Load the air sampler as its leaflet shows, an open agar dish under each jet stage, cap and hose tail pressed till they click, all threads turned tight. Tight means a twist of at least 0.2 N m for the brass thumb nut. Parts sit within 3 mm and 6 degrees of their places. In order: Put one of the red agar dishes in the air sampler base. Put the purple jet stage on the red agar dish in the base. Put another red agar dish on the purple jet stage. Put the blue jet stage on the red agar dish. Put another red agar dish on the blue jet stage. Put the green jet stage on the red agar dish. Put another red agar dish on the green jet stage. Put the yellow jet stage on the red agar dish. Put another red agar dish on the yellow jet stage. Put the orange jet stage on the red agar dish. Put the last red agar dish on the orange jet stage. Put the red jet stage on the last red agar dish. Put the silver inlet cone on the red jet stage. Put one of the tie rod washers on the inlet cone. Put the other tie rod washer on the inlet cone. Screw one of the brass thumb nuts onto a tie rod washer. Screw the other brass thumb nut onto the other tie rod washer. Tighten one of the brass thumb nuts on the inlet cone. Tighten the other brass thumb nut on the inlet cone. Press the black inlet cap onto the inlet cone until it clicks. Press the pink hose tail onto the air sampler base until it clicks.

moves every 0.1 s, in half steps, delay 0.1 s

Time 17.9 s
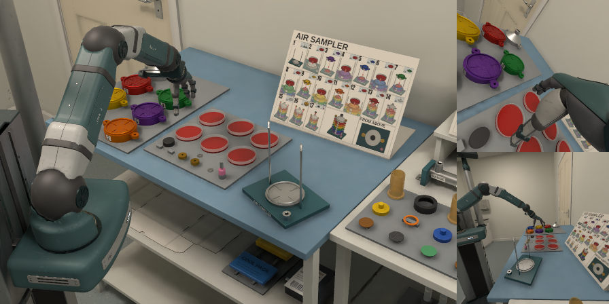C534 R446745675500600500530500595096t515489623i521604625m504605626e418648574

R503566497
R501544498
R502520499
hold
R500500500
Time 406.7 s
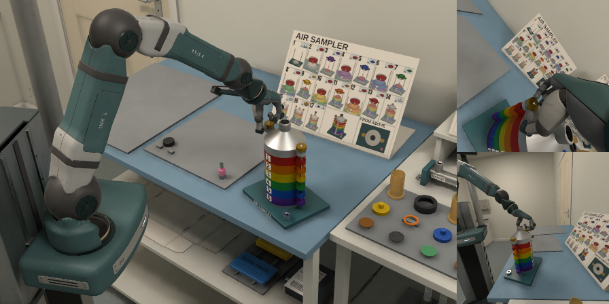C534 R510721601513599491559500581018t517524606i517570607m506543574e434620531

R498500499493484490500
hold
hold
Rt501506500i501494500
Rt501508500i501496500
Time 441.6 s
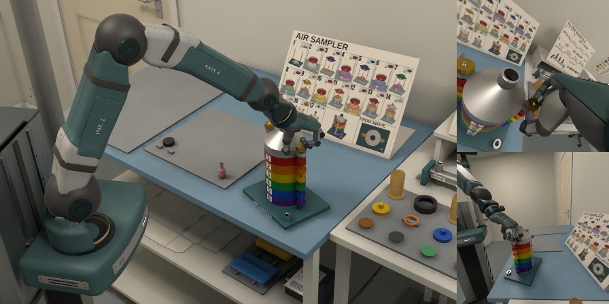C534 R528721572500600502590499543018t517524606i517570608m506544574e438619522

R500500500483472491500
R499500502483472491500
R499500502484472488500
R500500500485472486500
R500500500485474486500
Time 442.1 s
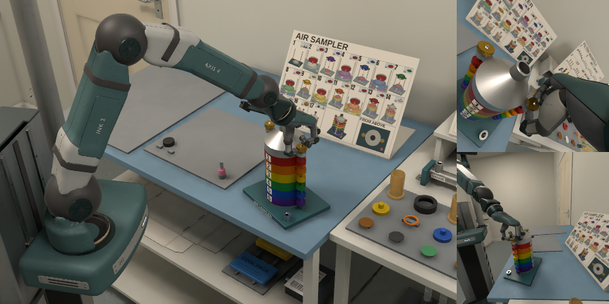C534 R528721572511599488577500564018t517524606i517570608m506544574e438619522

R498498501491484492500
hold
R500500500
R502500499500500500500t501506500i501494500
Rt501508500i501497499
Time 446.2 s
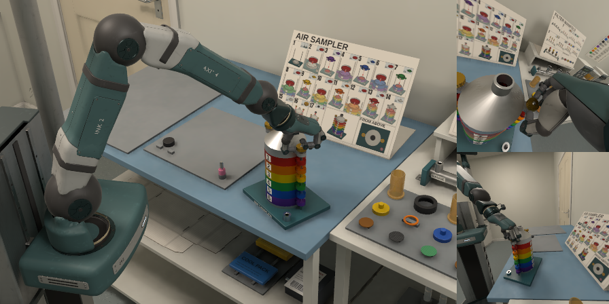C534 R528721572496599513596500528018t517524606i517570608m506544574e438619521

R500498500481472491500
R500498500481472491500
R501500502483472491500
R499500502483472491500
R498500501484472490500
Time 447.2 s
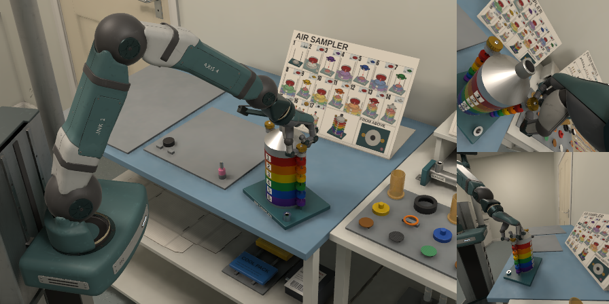C534 R528721572516597484571500571018t517524606i517570608m506544574e438619522

hold
Rt501506500i501494500
Rt501508500i500497500
Rt501511496i501490496m500500498
Rt500500499i500499500m500499500
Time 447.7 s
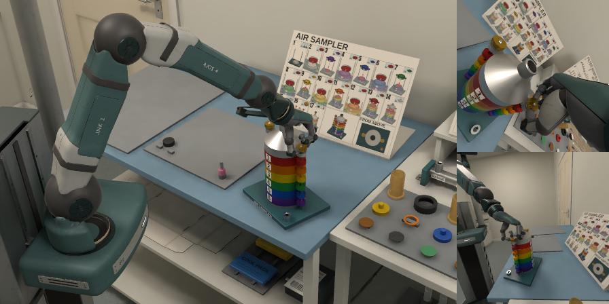C534 R528721571517597483570500572012t517529607i517566608m506544574e438619522

R500500500t501507497i502490496m500500499
Rt502516492i504482490m500500497
Rt503523488i505477486m500500497
Rm500500497
R498500501500502500500t503524487i502476486m500500497
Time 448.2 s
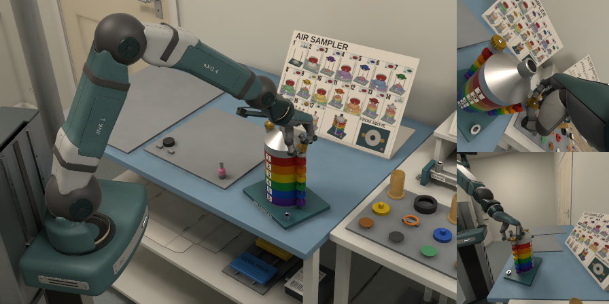C534 R528721572517597483570500571008t517530605i519563606m506543570e438619522

R500498500506510505500t504524487m500500497
R501498498511518509500m500500497
R501500498514524512500m500500497
R501500498514524512500
R501500496514524510500t506525485m500500497
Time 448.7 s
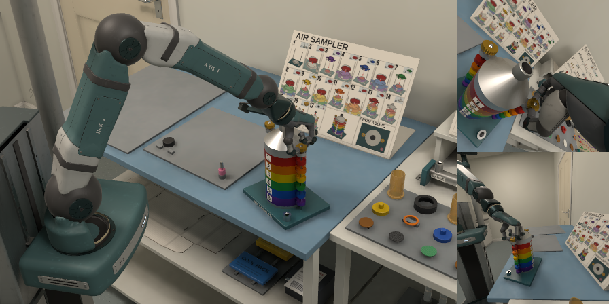C534 R528721572507599490580500560008t514530606i518563607m506544566e438619522

R501500496516526510500
R501500496516526510500
R503500495515526508500m500501499
R502500493515526508500
R504500493517526507500
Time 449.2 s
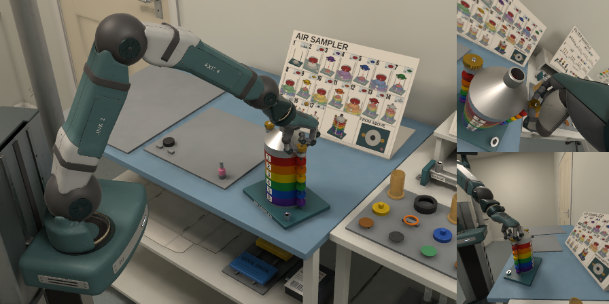C534 R527721573498600503591500541008t515531606i519562607m506544563e438619522

R504500493516526505500
R503500491516526505500
R503500491518526505500
R503500491518524505500t506519491i503482490
R501500491511516503500t502507497i501493497
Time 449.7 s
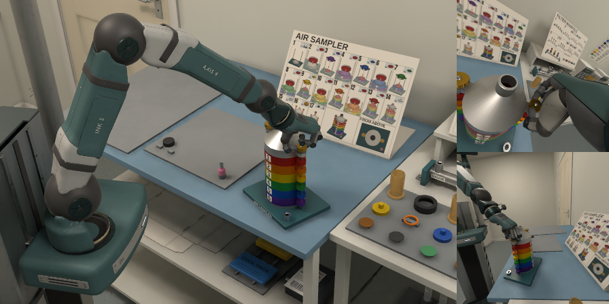C534 R527721573496598519598500521008t515531606i519563607m506545563e438619521

Rt499499500i500501500
Rt498497501i500502500
R502500493t498495500i499503499
Rt499493499i499505499m500499505
Rt501494499m500500506
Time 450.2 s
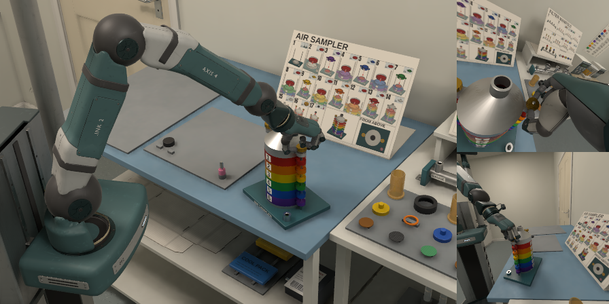C534 R528721572496598521598500518015t514525607i518567607m506544564e438619521

R499500502t502498499i499503500m500500506
Rm500500506
Rt501501500m500499505
hold
Ri500500501m500500502
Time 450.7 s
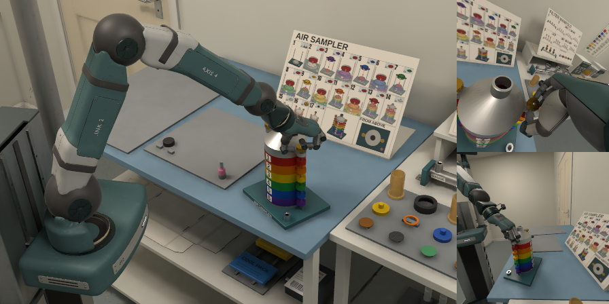C534 R527721573496598521598500518019t516523606i517570607m506543574e438619521

hold
R501498498498498501500
R501498498491490499500
R502498499484480496500
R501500502481474493500
R501500502481472493500
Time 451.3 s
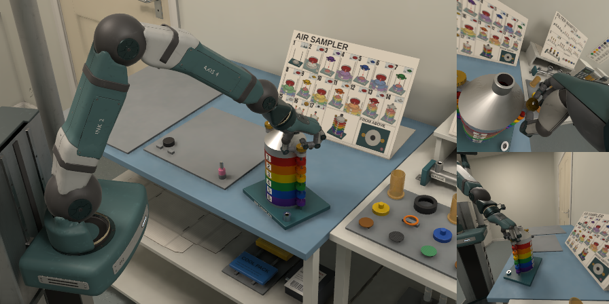C534 R528721572496599511595500530019t516523606i517570608m506544574e438619521

R500498500481472493500
R500498500481472491500
R500500500483472491500
R501500502483472491500
R501500502482472489500
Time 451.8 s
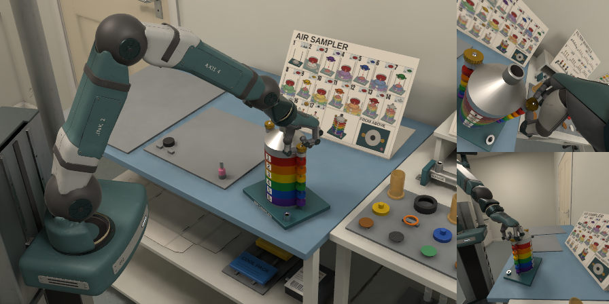C534 R528721572503600494585500553019t516523606i517570608m506544574e439620522

R498500501483470486500
R498500501483472486500
R498500501486474488500
R500500500491484492500
R500500500497494497500
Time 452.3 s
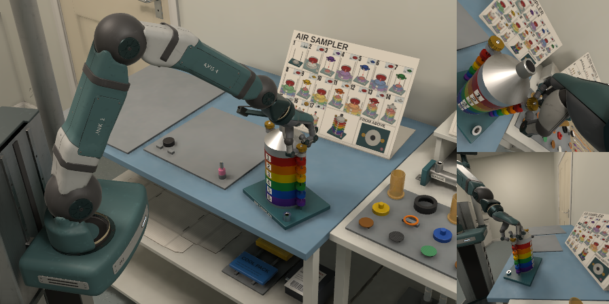C534 R529721571517597484570500571019t516523606i517570608m506544574e438619522

hold
Rt501506500i501494500
Rt501509500i500496499
Rt501511497i502490496m500500498
Rt500501500i500495500m500500501
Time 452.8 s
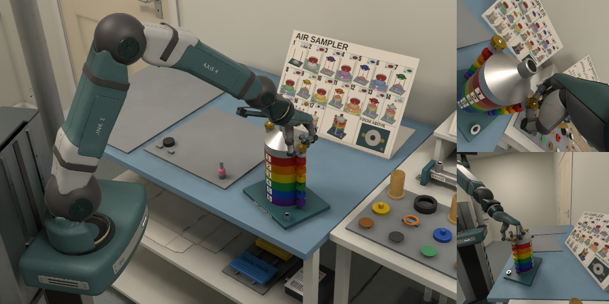C534 R528721571517597483570500571011t517529606i517566607m506543574e438619522

Rt500501498i501495498m500500499
Rt501511494i502486493m500500498
Rt503522488i505479486m500500497
Rt503523488i505478486m500500497
Rt503525488i505476486m500500497
Rm500500497
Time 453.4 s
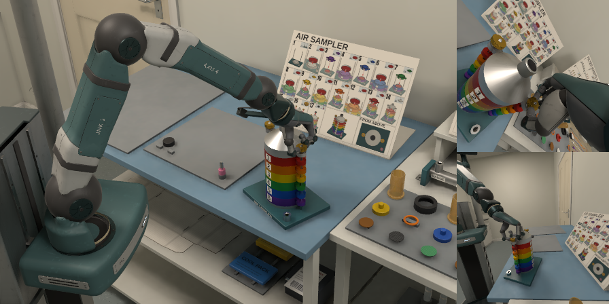C534 R529721571517597484570500571008t518530605i518563606m506543570e438619522

Rm500500497
R498498501506510505500t502525486i505476485m500500497
R500498500511518509500
R500500500512524513500m500500497
R500500500514524512500
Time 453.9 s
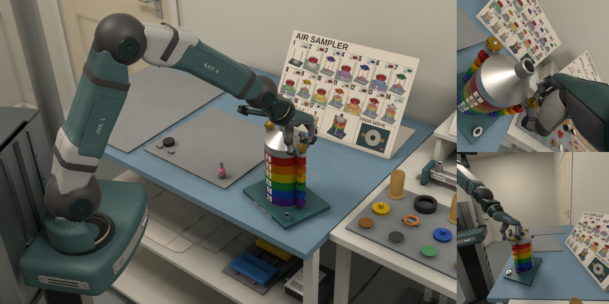C534 R528721571511599487576500565008t517530606i518563607m506544566e438619522

R499500498514524510500
R499498498516524510500m500501498
R501500498516524510500
R501500498515524508500
R501500498515524508500
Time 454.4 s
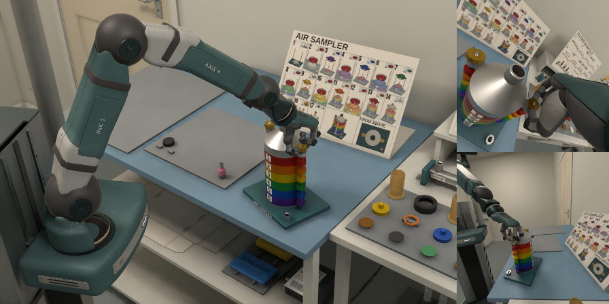C534 R528721572500600499588500547008t513531606i519563607m506545563e439619522

R501500496517526507500
R501500496516526505500
R501500496516524505500t510524485
R501500496516524505500
R503500495516524505500t510519491i503481489
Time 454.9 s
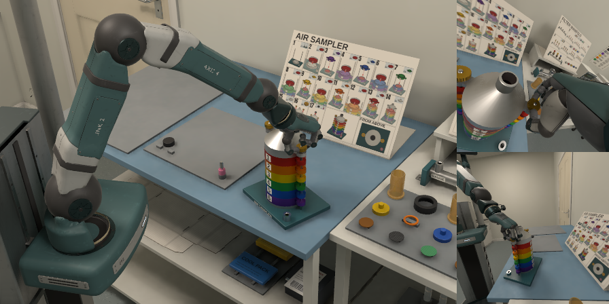C534 R527721573496599514596500527007t511531606i519563607m506545563e438619521

R503500495511516503500t503507497i501493497
Rt499499500i500501500
Rt499497500i500502500
Rt499494500i499503500
R501500498t504492501i499505499m500499505
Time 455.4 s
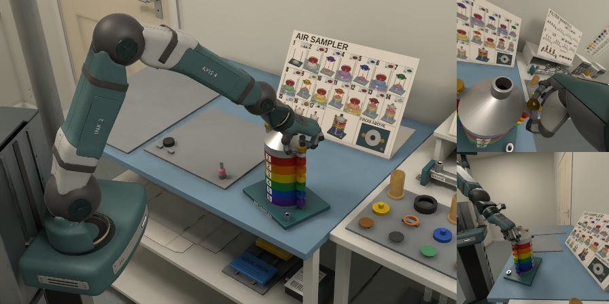C534 R528721573496598521598500518011t509529606i519566608m506545563e438619521

Rt506493500i498505499m500498507
Rt506498500i499503499m500498508
Rt504501500m500500506
Rm500501504
Ri500499501m500501503
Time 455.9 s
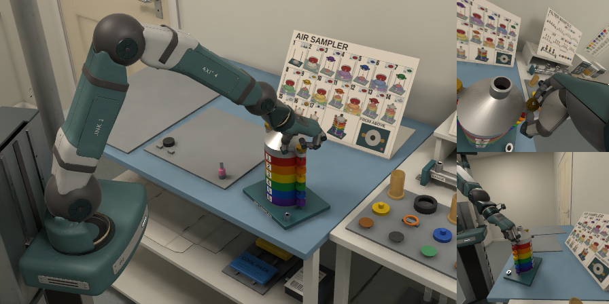C534 R528721572496598521598500518018t516523606i517570607m506543572e438619521

hold
hold
R500500500491488499500
R498500501484478495500
R499500502481472493500
R500500500481472493500
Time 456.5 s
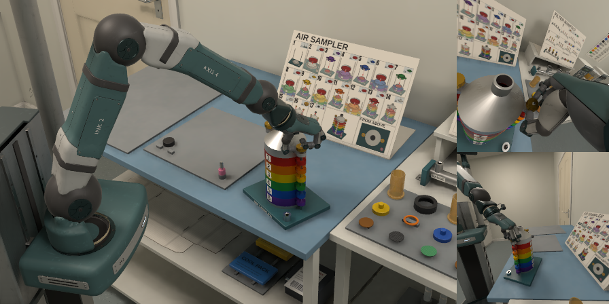C534 R528721572497599513596499528018t516524607i517570608m506543574e438619521

R500500500481472493500
R500500500481472493500
R501500502481472491500
R501500502483472491500
R500500500484472488500
